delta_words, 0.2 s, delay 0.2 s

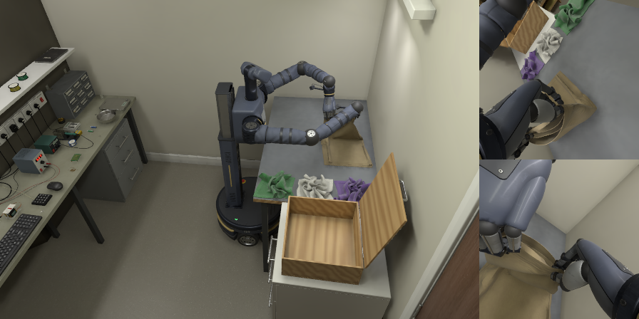R 597 1307 1795, 4 98 20, 26 -20 94, 0, tips 16 32 124, 22 47 125, 5 46 125, -13 47 122, -28 49 109. L 463 1307 1823, 22 95 22, 24 -27 93, 0, tips 16 -49 123, 20 -62 124, 2 -49 126, -13 -51 122, -27 -53 109. Base. Camera 1517, -4 67 74, 100 7 0

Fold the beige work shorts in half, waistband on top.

R right 1 away 27 ccw 2 open 1t504537482i496479489m500490495r500500500l500501500 L left 1 away 22 ccw 2t504467479i500515495m504512493r500500500l500500500 B500500483
